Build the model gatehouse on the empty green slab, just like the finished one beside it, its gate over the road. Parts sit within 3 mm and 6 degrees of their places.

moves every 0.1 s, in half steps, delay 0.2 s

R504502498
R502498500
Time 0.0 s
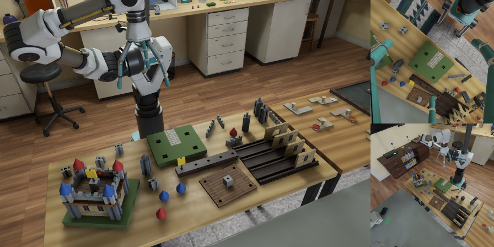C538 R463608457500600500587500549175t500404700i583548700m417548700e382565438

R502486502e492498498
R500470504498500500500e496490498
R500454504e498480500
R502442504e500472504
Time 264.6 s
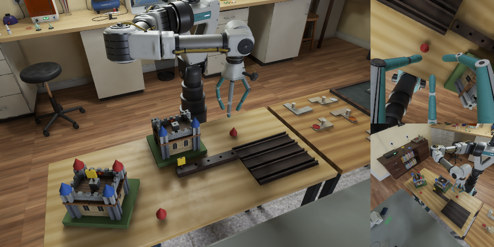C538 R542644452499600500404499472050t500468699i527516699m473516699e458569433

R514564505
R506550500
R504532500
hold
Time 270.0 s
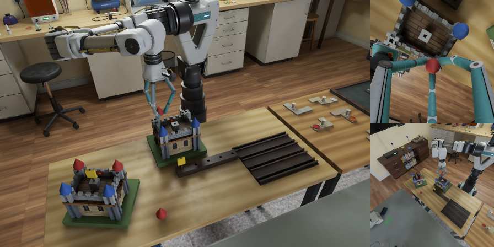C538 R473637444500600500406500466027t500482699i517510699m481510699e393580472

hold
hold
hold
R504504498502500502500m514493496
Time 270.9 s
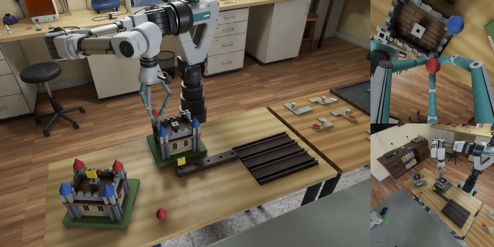C538 R470639443498600501406499465027t500482699i517511699m482511699e392581473

R502506500
R504506498
R504506498
R504506498t500508498m514492495
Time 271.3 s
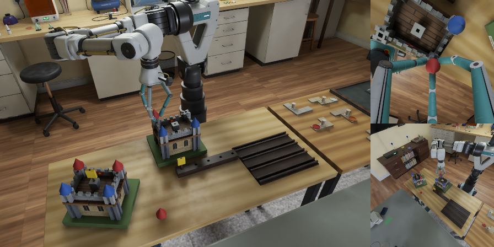C538 R470639443497600501406498465027t500482699i517511699m482511699e393581473

R502508498
R502510498
R502510498
R504510498
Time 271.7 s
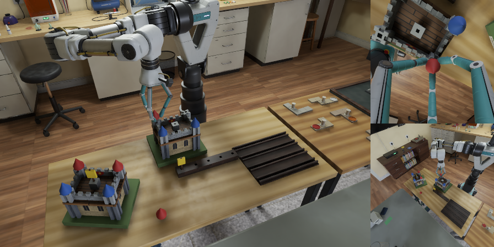C538 R470640443497600501406498465027t500482699i517510699m482511699e393581473

R504510498
hold
R502508500
hold
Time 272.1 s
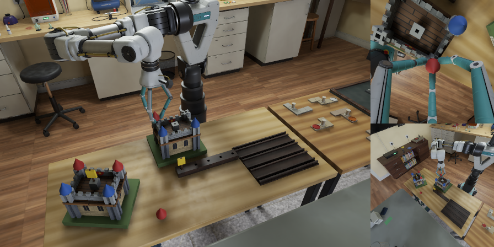C538 R470642443497600501406498465027t500482699i517510699m482511699e392581473

hold
hold
R504502498t500506499i490495497m510494497
Rt500502499i497498499m504498499
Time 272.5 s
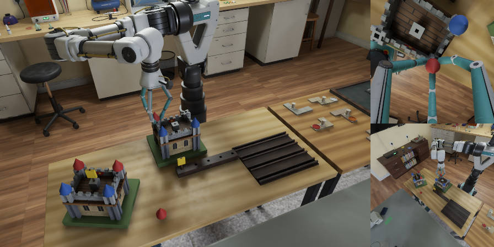C538 R470642443497600501406498465027t500482699i517510699m482511699e392581473

Rt500499500i501500500m499500500
Rt500499500i501501500m499501500
Rt500498500i502501500m499501500
Rt500498500i502501500m498501500
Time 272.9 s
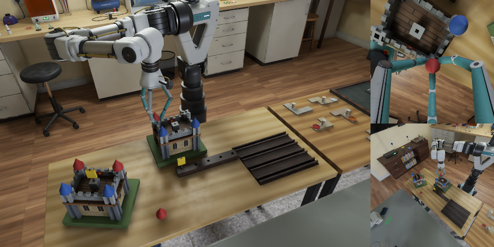C538 R470642443497600501406498465030t500480699i519511699m480511699e392581473

Rt500493500i505503500m495503500
Rt500490500i507504500m493504500
Rm495503500
hold
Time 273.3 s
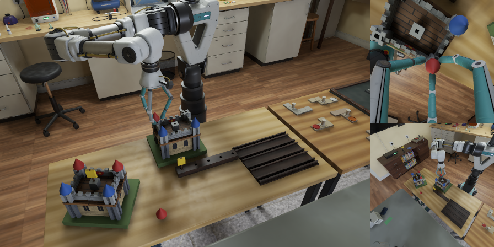C538 R470643443497600501406498465039t500475699i522513699m477513699e392581473

R502500498
R502486498
R504468498
R504448498
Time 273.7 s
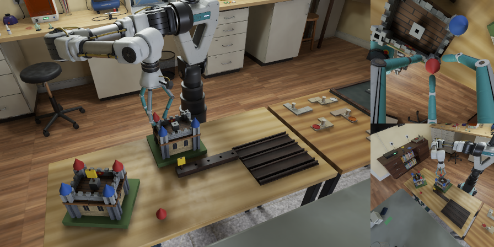C538 R470642443497600501406498465049t500469699i527516699m473515699e392581473

R506436492
R508436466
R510446434500502500500
R513466401
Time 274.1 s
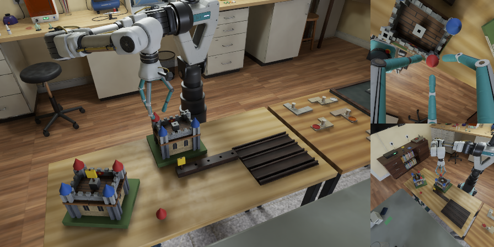C538 R470633442498600501406498465049t500469699i527516699m473515699e393580472

R515484379500504500500
R515496367500504500500
R515502363498504500500
R515504363498504500500
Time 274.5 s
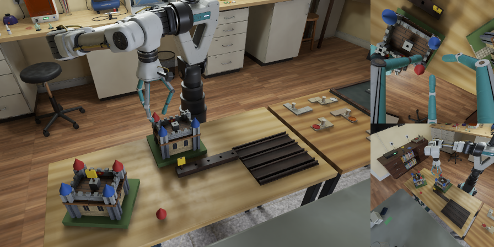C538 R472627426498600502406499466049t500469699i527516699m473515699e399577465

R515506363496504500500
R515510363496506500500e542476464
R515518363e548476465
R513528365496506498500e552480463
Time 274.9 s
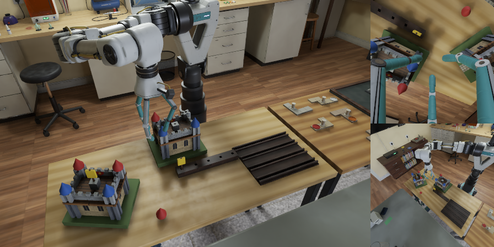C538 R474628402499600502405499469049t500469699i527516699m473515699e409575455

R513540367e556494463
R513556375496504500500
R512572386496504500500
R511586408496504500500
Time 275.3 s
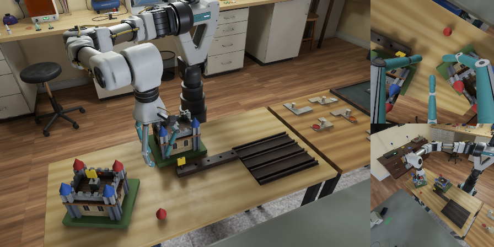C538 R476632379500600502404500472049t500469699i527516699m473515699e421572446

R508594430
R507592452498502500500
R504586470498502500500
R505576482
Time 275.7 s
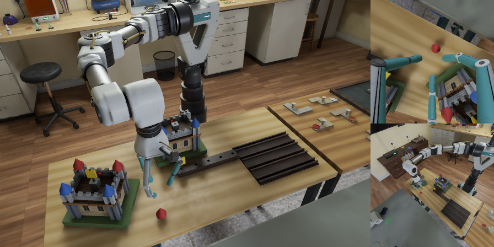C538 R478646364500600501404500474049t500469699i527516699m473515699e434576439

R502564492498502500500
R502540496
R502520498
hold
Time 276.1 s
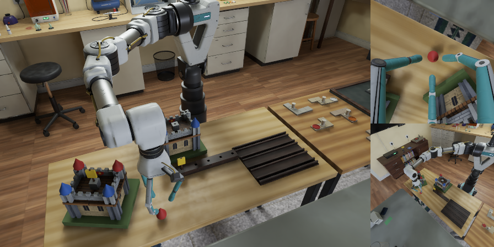C538 R478659361500600500403500475049t500469699i527516699m473515699e437581438

R502504498
hold
hold
R502516498m501500500
R502528498t500504499i494497499m506496499
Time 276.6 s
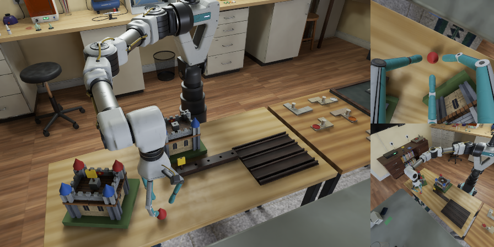C538 R478660361500600500403500475049t500469699i527516699m473515699e437582438

R500544498t500501500i499499500m502499500
R502550498t500502500i498499500m502498500
R502550498t500506500i494496499m507496499
R502546498t500500501i499500500m501500500
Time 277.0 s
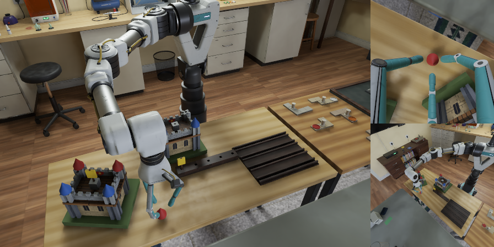C538 R478665361500600500403500475043t500471699i524514699m477513699e437584438

R502538498t500504499i494496499m505497499
R502528498t500497500i504502501m495503501
R504518498t500499500
hold
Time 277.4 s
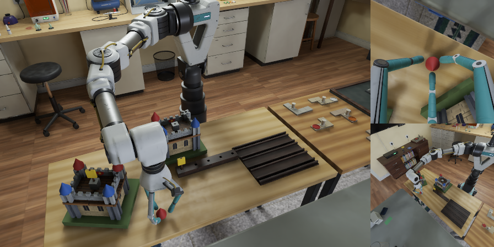C538 R478672361500600500403500475035t500474699i520512698m480511699e438587437

hold
R502502498
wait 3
Rt500502500i498499500m502499500
Rt500504500i496498500m504498500
Rt500504500
Rt500504500i496498500m504498500
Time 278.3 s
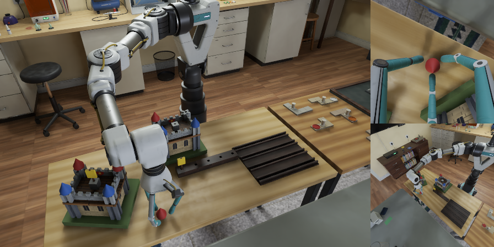C538 R478673361500600500403500475041t500473699i523513699m477514699e438588437

Rt500504500i496498500m504497500
Rt500504500m504497500
Rt500504500i496498500m504498500
Rt500501500i498499500m502499500
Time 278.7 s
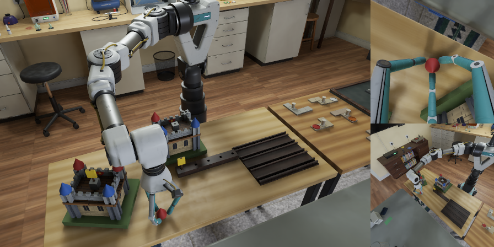C538 R478673361500600500403500475031t500479699i519511699m481511700e438588437

Rt500505498i493496497m508496497
Rt500509497i488493495m513492495
R502500498t500510497i486492495m515492495
R502488498m514492495
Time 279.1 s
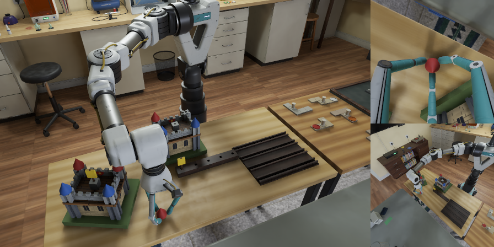C538 R478673361500600500403500475028t500480699i518510699m482510700e438588437

R502470498
R504450502500498500500
R506434506t500506499i491496498m509495497
R507418516e461456516
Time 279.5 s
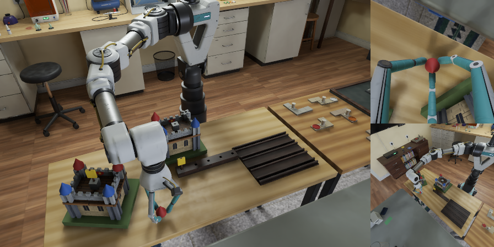C538 R478670361500600500403500475027t500480699i517510699m483510699e438587438

R508406530500498502500
R513400551502498502500t500506498
R518402571502496500500
R523412591
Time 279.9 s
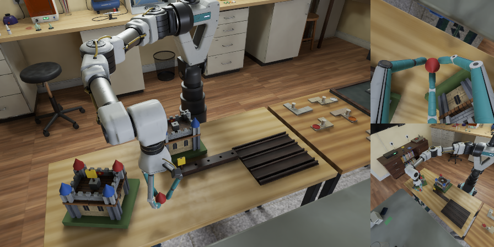C538 R479655365500600499404500474028t500480699i518510699m482510699e434580439

R526426608502496500500t500507498i490495497m510494497
R528442618t500508498i488494496m512493496
R529458624502496500500t500509497i487493495m513492495
R531470628502496500500i486493495m514492495
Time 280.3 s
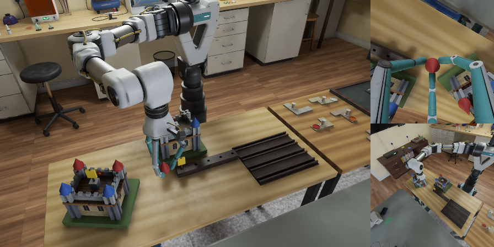C538 R482640381500600499404500472028t500480699i518510699m482510699e425575444

R531480632502496500500
R533488632502496500500i487493496
R533494634502496500500e450498537
R533500634504496500500
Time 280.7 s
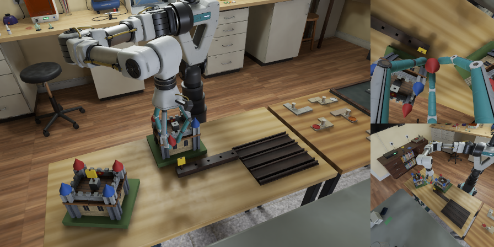C538 R487635403500600499405500470027t500481698i517510699m482510699e416574449

R533502632504496500500
R531502630
R530502622502496500500
R528502612
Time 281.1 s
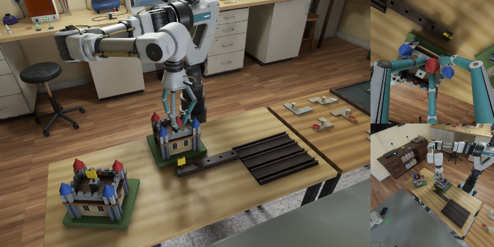C538 R492634427500600499406500467027t500481698i517510699m482510699e411574453

R525502599
R521506585
R518510569
R514518547502498500500
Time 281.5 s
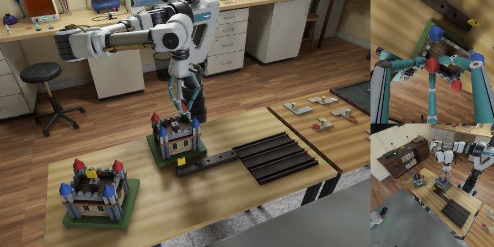C538 R496634446500600499406500466027t500481698i517510699m482510699e411574453

R509526526
R505522510
hold
hold
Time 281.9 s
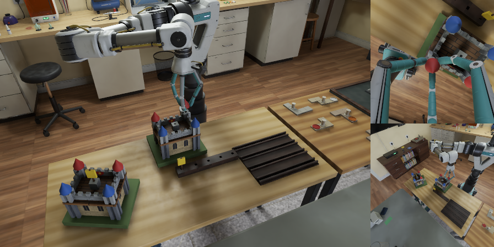C538 R498637454500600500406500465027t500481698i517510699m482510699e412574452

hold
R504504498
R506508496502500504500
R508510496504502506500
R508510496
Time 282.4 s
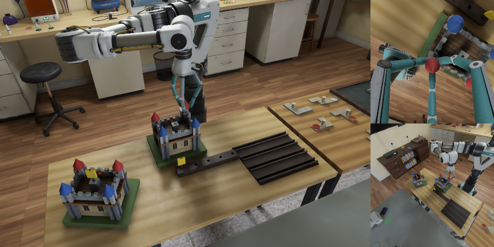C538 R498638454500600500406500465027t500481698i517510699m482510699e412575452

R506510498
hold
R502506498
R502506498
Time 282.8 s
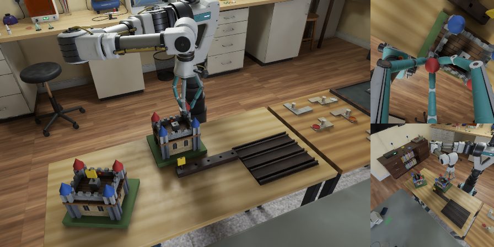C538 R499639454498600502406498466027t500481698i517510699m482510699e414575450

R502508498
hold
R504508498
R504508498
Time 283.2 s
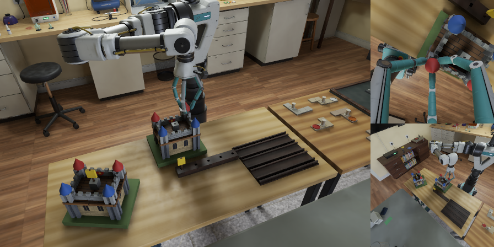C538 R499640454498600502406498466027t500481698i517510699m482510699e414575451

R504510498
R502510500
R502510500e483494515
R502510500e483498515
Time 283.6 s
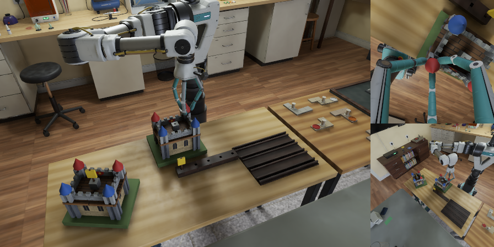C538 R499641454498600502406498466027t500481698i517510699m482510699e414575450

R504508498e481498515
Ri486494496
hold
R502504500
